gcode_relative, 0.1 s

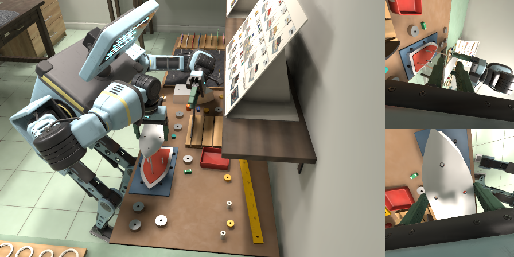R 420 -111 166, -1 0 -100, -95 -31 1, 89. L 490 87 197, 12 -93 -35, 0 -36 93, 24. Base. Camera 865 -768 862, -31 70 -65, 92 39 -1

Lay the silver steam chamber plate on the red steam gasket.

T1 G91 G1 X0.0 Y0.0 Z-15.3 A0.0 B0.0 C0.0 S77.9
